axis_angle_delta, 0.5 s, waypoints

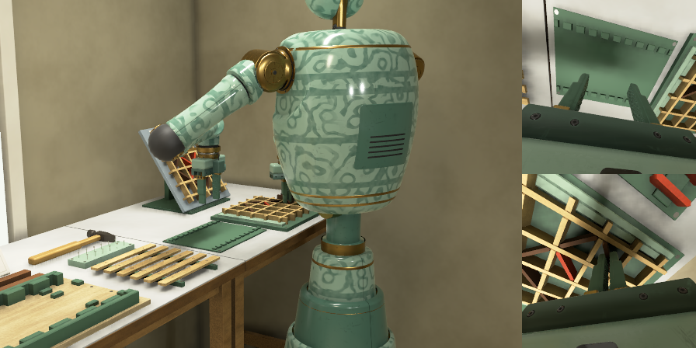R 387 -67 41, 0 0 -100, -30 -96 0, 5. L 272 286 113, 0 0 -100, 47 -88 0, 60. Base. Camera -1448 1177 569, 83 -52 -20, -53 -85 0

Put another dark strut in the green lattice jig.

right position: 0.0 0.0 -1.2; rotation: 0.85 0.21 0.48 0.1; gripper: 0.0
left position: 0.0 0.0 0.0; rotation: -0.39 0.90 -0.21 0.1
base: 0.0 0.0 0.0
